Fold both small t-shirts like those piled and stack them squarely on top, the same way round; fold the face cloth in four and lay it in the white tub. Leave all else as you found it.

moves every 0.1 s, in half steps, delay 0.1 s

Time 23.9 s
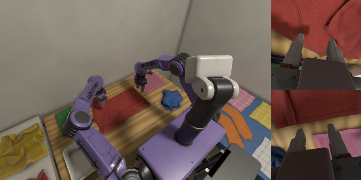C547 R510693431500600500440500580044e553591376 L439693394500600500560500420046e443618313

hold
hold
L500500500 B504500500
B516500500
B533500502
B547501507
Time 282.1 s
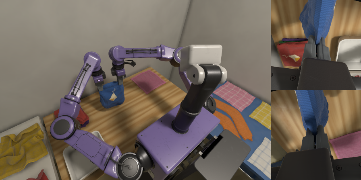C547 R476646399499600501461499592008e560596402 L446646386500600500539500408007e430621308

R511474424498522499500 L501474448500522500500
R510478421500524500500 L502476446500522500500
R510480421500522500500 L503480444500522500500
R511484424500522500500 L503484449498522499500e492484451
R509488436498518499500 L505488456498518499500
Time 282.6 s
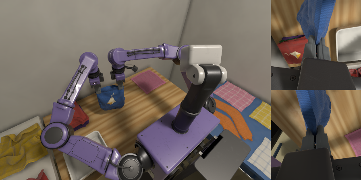C547 R478641383499600500476500597008e561589395 L446641375500600500524500403007e427618298

R508492448498514499500 L504490466498516499500
R506494468 L505494478
R503498484500504500500
R501498496500502500500
R500500500
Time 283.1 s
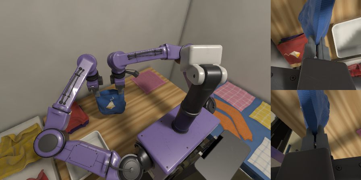C547 R479640375500600500484500599008e562586391 L447640369500600500516500401007e427616294

hold
hold
hold
hold
B500500501
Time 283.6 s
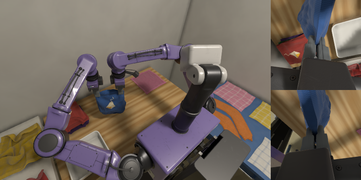C547 R479640374500600500484500599008e562586391 L447640369501600500516499401007e427616294

B503500510
B508500526
R498500499 L496500499 B514501546
L492502498 B519501560
B522501568
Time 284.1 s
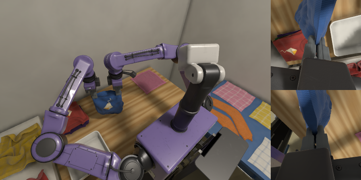C547 R474640372499600500478500598008e554586394 L442640365500600499522499403007e426616288

R497500497 L497500497502500501500 B522501568
B519501563
L504498499 B515501550
B510500532
R504498501 B507500515
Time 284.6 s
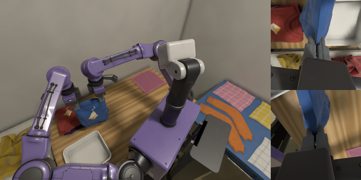C547 R452640359500600500456500590008e525586399 L423640344500600500544500410007e426616266

B513500513
B527501525
R497502503 B543502542
B552503552
B554503551
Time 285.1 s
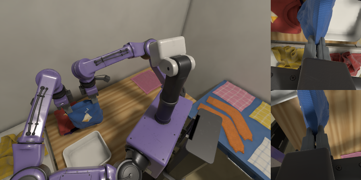C547 R439639357499600500448500585008e504586405 L411639340499600500552501415007e419616262

B546502544
B532501529
B514500514
L510494501
R508496500
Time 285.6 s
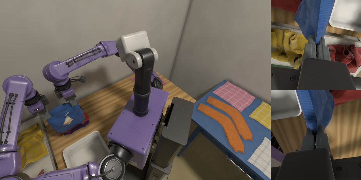C547 R418640354500600500439500579008e484586408 L393640334500600500561500421007e412616258

hold
L497502501
hold
hold
hold
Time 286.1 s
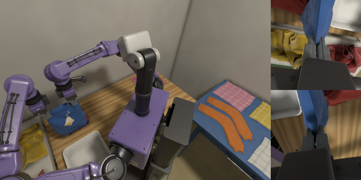C547 R419640354500600500439500579008e484586408 L393640334500600500561500421007e412616258

hold
hold
hold
hold
hold
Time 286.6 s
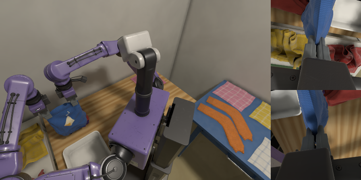C547 R419640354500600500439500579008e484586408 L394640334500600500561500421007e412616258

hold
hold
hold
hold
hold
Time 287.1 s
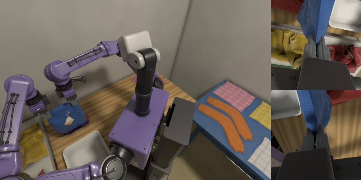C547 R419640354500600500439500579008e484586408 L394640334500600500561500421007e412616258

hold
hold
hold
hold
hold
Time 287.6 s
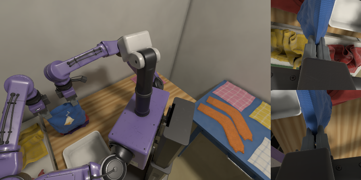C547 R419640354500600500439500579008e484586408 L394640334500600500561500421007e412616258

hold
hold
hold
hold
hold
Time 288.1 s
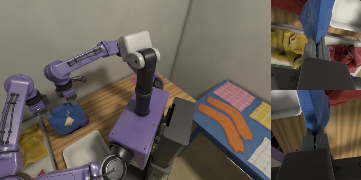C547 R419640354500600500439500579008e484586408 L394640334500600500561500421007e412616258

hold
hold
hold
hold
hold
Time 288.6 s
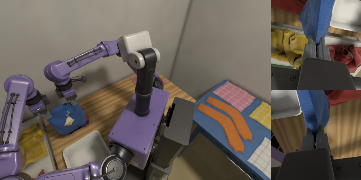C547 R419640354500600500439500579008e484586408 L394640334500600500561500421007e412616258

hold
hold
hold
R500510500 L500510500
R500524500 L500522500
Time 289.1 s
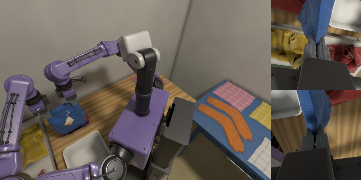C547 R419640354500600500439500579008e484586408 L394640334500600500561500421007e412616258

R498538499 L498538499
R498546499 L498546499
R498548499 L497550501
R497548501 L497548501
R499546502 L497546503
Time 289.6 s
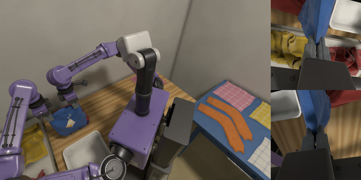C547 R419647354500600500439500579008e483588409 L393647334500600500561500421007e411620257

R497542503 L497542503e492532500
R496538505e486516510 L496538507
R493534510 L493534508
R491532514 L490532514
R488530517 L488530517
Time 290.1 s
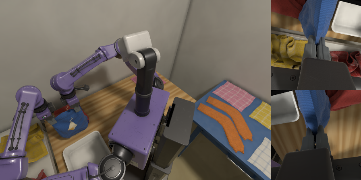C547 R418656355500600500439500579008e480591411 L392657335500600500561500421007e409627257

R486532519 L486530519
R483532520 L485532521
R482534526 L482534524
R479534529 L479534529
R475536534 L475536532
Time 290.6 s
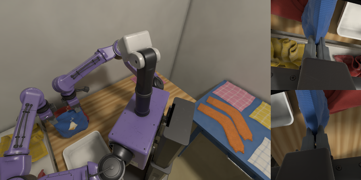C547 R415662358500600500439500579008e478594413 L390662339500600500561500421007e408630260

R472536535 L474536536
R472536537 L472536537e490528541
R472536537 L471536539
R472536537e485530516 L471536539
R471536539e485530516 L472538537
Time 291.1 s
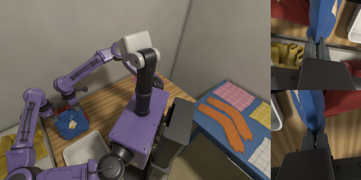C547 R409671366500600500439500579008e475599416 L383671347500600500561500421007e406636269

R471536539e485532516 L470536537
R469536539 L469538539
R469538539 L469536539
R469536539 L469536539
R471536539 L470534537
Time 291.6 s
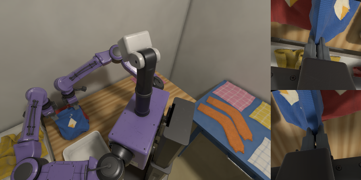C547 R404678374500600500439500579008e472604418 L378678354500600500561500421007e405640276

R472534537 L472534537
R472532535 L474534536
R473532534502500501500 L474532536e505520544
R474532536 L472530535501500503500e507524546
R475530534 L473530534e507520544
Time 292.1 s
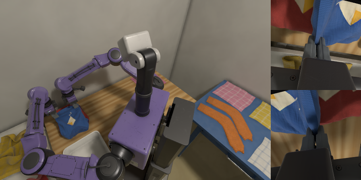C547 R397685382500600500439500579008e469611420 L371685362500600500561500421007e406644288

R475528534503500503500 L475530532503500503500e507518540
R476528530 L476530530
R479526529503500503500 L479526529503500503500
R479524527503500503500 L479522527503500503500
R482520526503500503500 L482520526505500504500
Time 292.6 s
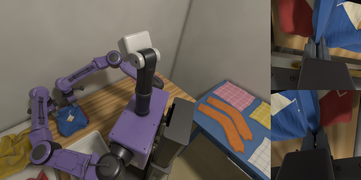C547 R393691388499600501439498579008e468615420 L367691368499600501561501421007e407647294

R485520522505498504500 L483518522505500504500
R485516521 L485518521505500504500
R486516519505500504500 L486516519503500505500
R487512515503500503500 L489514515503500503500
R490510512503500503500 L490510512503500503500
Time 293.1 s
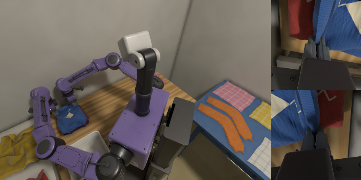C547 R389695393497600504439495579008e466618419 L363695373497600504561505421007e409648299

R495506509 L494506506
hold
hold
R500500500
hold
hold
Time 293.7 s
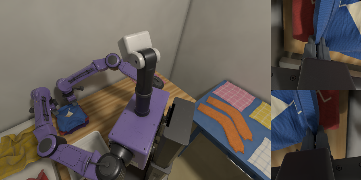C547 R388696394496600505439493579008e466618419 L362696374496600505561507421007e409648301

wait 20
R500500500500500500505 L500500500500500500505
R500500500500500500503 L499500502500500500504
R499500502502500501511 L499500502501500503511
R499502502 L499500502
R497502503503500503500e501504504 L497500503503500503500
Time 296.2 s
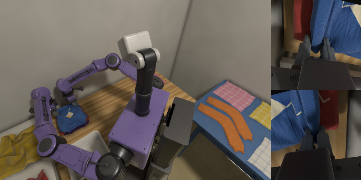C547 R388696395496600506439493579021e466618419 L362696375495600506561507421022e409648301

R496502505505500504500 L496502505505500504500
R493502508506500506500 L493502510507500504500
R489502515508500507500 L490502514508500507500
R486502519512500510500 L486502519512500508500
R483502522514500510500 L483502522514500510500e501516496
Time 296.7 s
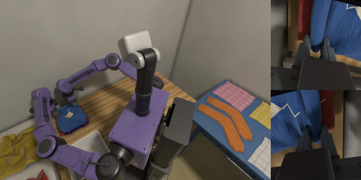C547 R386697397492599511439487578021e466618419 L360697377492599511560513421022e409649300

R482502524515500511500 L480504523515500511500e499514496
R480502523514500510500 L482502524514500510500e501510498
R482502524512500510500 L483502522514500510500e499508497
R486502519510500509500 L486502519510500509500
R491500514508500507506 L490500514508500507506
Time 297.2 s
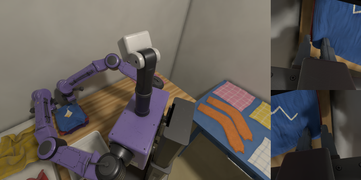C547 R382697402485597520441475577021e466618418 L357697382485597520559525423023e409651299

R496494507 L494494506
R499484504502500501506 L497484501502500501506
R502468501 L499468497
R504454499500500500506 L499456496500500500506
R506446500 L499444496
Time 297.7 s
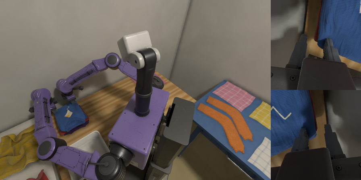C547 R382695402483596522441473576039e466616418 L356695382484596522559527424040e409650299

R509442499500500500506 L500442492500500500506
R512440495e517472507 L504440489e495478494
R518440491498500499506 L508440481498500499505e493478487
R529438482497500497500 L513438471497500497500e492478479
R537434474495500494506 L521434460495500496506e490476470
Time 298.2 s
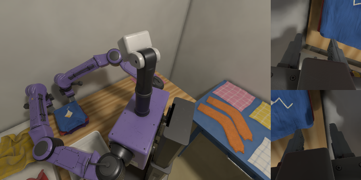C547 R384683402483596521441473576051e469610419 L356683380484596521559527424051e408645298

R548428460494500494500 L529430448494500494500
R554426454492500493505 L535426440492500493506
R560426449490500493500 L540426433490500493500
R563426446490500491506e535460500 L543426429488500492505
R565430445490500491500 L543428428488500492500
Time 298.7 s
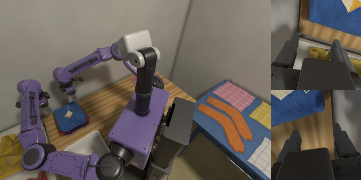C547 R394668393487598516440479577068e476600420 L363668369487598517560521423068e406639289

R565432445490500491506 L543432428488500490506
R561438445490500491500 L542438431490500491500
R557442451490500491505 L540444437490500491506
R549452456492500493500 L534452445492500493500
R540462464492500493500 L529462454492500493500e505474470
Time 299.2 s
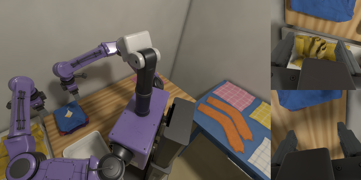C547 R408654381493599509439489578079e484591419 L372654354493599509561512421080e406628276

R526476477 L518476470
Re504498501 L509488484
hold
hold
hold
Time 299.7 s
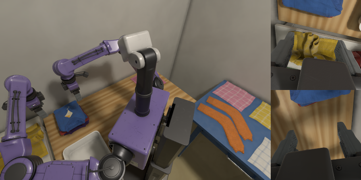C547 R411651378495600507439491579079e485590419 L374651350495600507561509421080e406627274

hold
R502500501 B498500497
B491500490
B480500478
L506496502 B468501464
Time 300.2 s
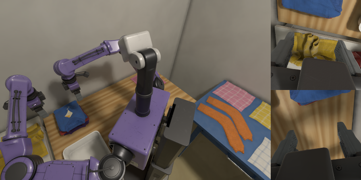C547 R413651379495600507440492579079e487590419 L375651351495600507560508421080e407627274

B458502451
R508496502 L510494503 B449503441
B441504434
R502498501500502500500 L502500501 B435505427
L503498499500502500500 B430505423
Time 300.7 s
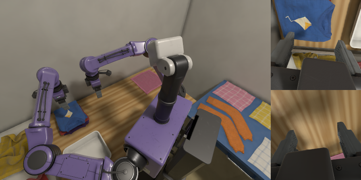C547 R446651386497600507455492589079e521590412 L404651365496600507545508411080e419627283

B428506421
B426506420
R501500498 L501500498 B427506421
B429505426
B434505429
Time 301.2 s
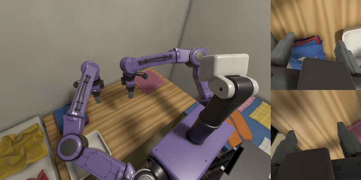C547 R496651385499600508482492598079e575590390 L450650376498600508518508402080e442627293

B439504435
B447504443
L496502501 B455503454
R496500501 B465502464
B476501478
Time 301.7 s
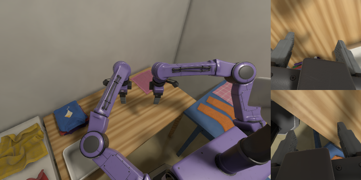C547 R535650373500600508504492600079e617590357 L487650375500600508496508400080e463627296

R494502500 L494502500 B488501488
R493502502500498500500 L493502502500498500500
L495504503
R497502503
hold
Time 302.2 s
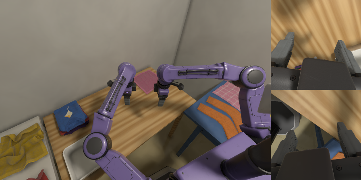C547 R537651372500600508505492600079e619590354 L490651374500600508495508400080e465627295

hold
hold
hold
R501502503500500500497 L499502502500500500497 B500500500
R506506508500498500500 L508506502500498500500
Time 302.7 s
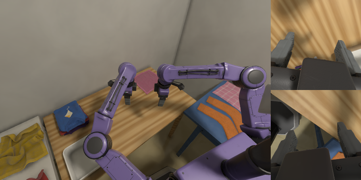C547 R537651372500600508505492600077e620590354 L490651374500600509495509401078e465627295

R514510515500494500497 L515510505500494500497
R520518523498490499500 L525518508498490499500
R526522531498488499500 L528522511499488497497
R531526537498488499500 L531526514499486497500
R532528539497486501495 L535528515499486497497
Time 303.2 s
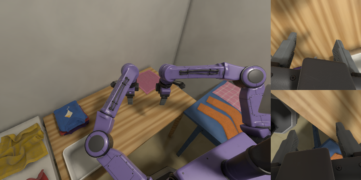C547 R540654376500600508500492600074e622592356 L494654375500600508500508400072e466627297

R536530540497484501500 L540530514499484497500
R536534545498482499497 L543532515499484497500
R540536548498482499500e535532530 L545534518499482497500e518514524
R541538550498482499500e535536530 L547538519497482497495e521516525
R544538553498482499500e539538529 L547538519497480497500e521518525
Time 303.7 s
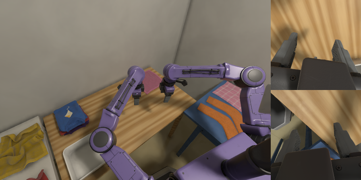C547 R548660384499600506488494599066e629596361 L502660379501600507512507401064e469628300

R546540554498480499495 L549540519499480497497
R546540554498480499500 L550540520499480497500
R546540554498480499497 L552542520499480497500
R546542556498480499500 L552542520499480496500
R547542558498478499500 L550542520499478496495
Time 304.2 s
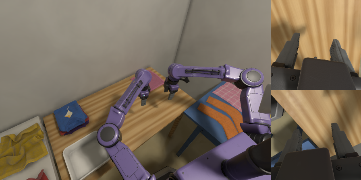C547 R558669397499600504473496596058e638605367 L514670383502600505527504404061e475632307

R547542556498478499500 L550540520499478496500e528518525
R546540556498478499495e528542517 L550540520499480497497
R546540554498480499500 L550540520499480496500
R544540553499480497497 L550540520499480496500
R545540551499482497500 L549538517499480496500
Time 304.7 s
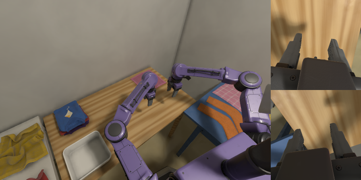C547 R568678408499600502458498591050e643613370 L524678387504600505542502409053e481635312

R541536550499482497500 L547536517499482497495
R540534548498482499500 L543534515501482498500
R538532545500484500495 L541532517501484498497e531518520
R535530542500484500500 L537530516501484496500
R530528539501486498497 L535528515499486496500
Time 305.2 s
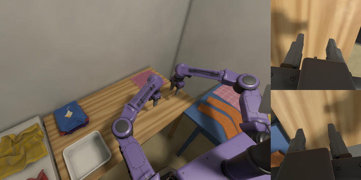C547 R575685417499600501448499585045e645618372 L532685391505600505552501415045e486636315

R527524535501488498500 L532526512501488496500
R524522530499490497500 L528522511501488498495
R521520525498490499500 L523520507501490498500
R519516520500492500500 L519514506
R513510512500494500500 L511510504500496500500
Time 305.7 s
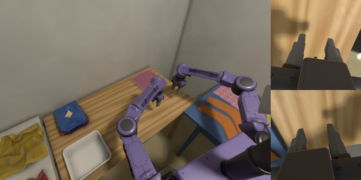C547 R581690425500600500441500580042e646623373 L539690393507600505560500420040e492639318

R505504506500498500497 L506504502500498500500
L502500501
hold
hold
hold
hold
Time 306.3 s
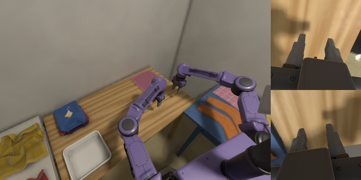C547 R582691425500600500440500580039e646623373 L540690393507600505560500420040e493639318

L500500500
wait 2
B502500500
B510500500
B521500500
R499502504 B532500499
B542500498
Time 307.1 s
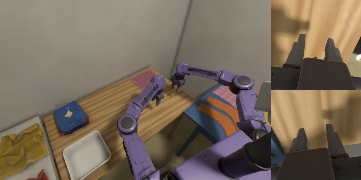C547 R578690431500600500440500580039e643623380 L536690399507600506561500421040e489639324

B552500497
B560500497
B566500498
B570500498
B573500499
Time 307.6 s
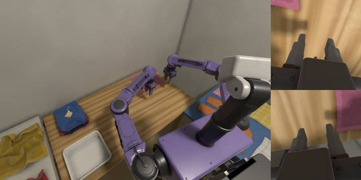C547 R566690459500600500440500580039e631623406 L524690427507600505560500420040e477639352

B573499499
B572500499
B569500500
B564500501
B557500499
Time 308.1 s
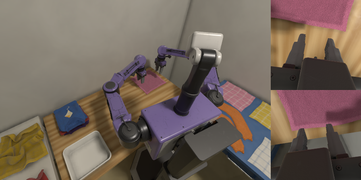C547 R552691491500600499440501580039e616623438 L510691459507600505560500420040e463639384

B549500499
B540500500
B529500500
B517500500
hold
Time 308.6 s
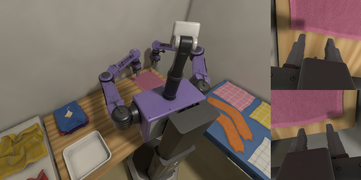C547 R545691508500600499440501580039e609623455 L502691476507600505560500420040e455639401

hold
hold
hold
hold
hold
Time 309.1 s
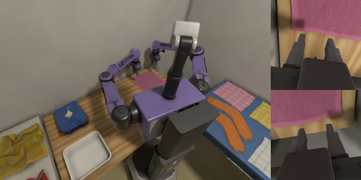C547 R545691507500600500440500580039e609623455 L503690476507600505560500420040e455639401

hold
hold
R494516506 L494516506499500502500
R486534517 L485534514496500505500
R480554525 L476554522494500506500
